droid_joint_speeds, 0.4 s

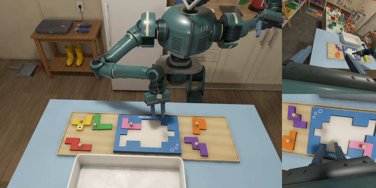R joints 62 47 -64 121 -119 91 47, 447 -156 93, 32 10 -94, 33 -94 1, 34. L joints 104 130 -40 144 -51 70 22, 237 330 385, 84 -23 -50, -17 -97 17, 110. Torso joints 403. Base. Camera 1092 -220 847, -72 -2 -69, -3 100 0

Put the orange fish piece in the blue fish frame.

[0.12, -0.58, -0.20, -0.27, 0.16, -0.14, -0.95, 0.69, 0.00, 0.00, 0.00, 0.00, 0.00, 0.00, 0.00, 0.00, 0.000, 0.000, 0.000, 0.000]
